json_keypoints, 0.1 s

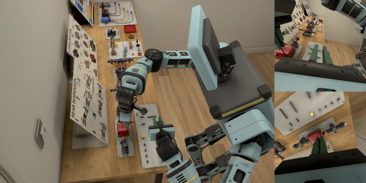R 564 40 153, 0 0 -100, 22 98 0, 2. L 419 57 188, 1 -96 -28, -100 -1 -1, 16. Base. Camera 603 755 1147, -8 -68 -73, -99 12 0
{"right": {"points": [563.7, 40.1, 273.4, 561.4, 28.8, 153.4, 566.4, 50.7, 153.4]}, "left": {"points": [418.0, 172.0, 221.4, 401.4, 56.6, 187.8, 437.5, 57.0, 188.0]}, "base": [0.0, 0.0, 0.000]}

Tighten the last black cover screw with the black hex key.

{"right": {"points": [563.5, 39.9, 273.4, 566.4, 30.1, 153.4, 561.4, 49.4, 153.4]}, "left": {"points": [417.9, 171.9, 221.5, 401.3, 56.4, 187.9, 437.4, 56.8, 188.1]}, "base": [0.0, 0.1, 0.000]}
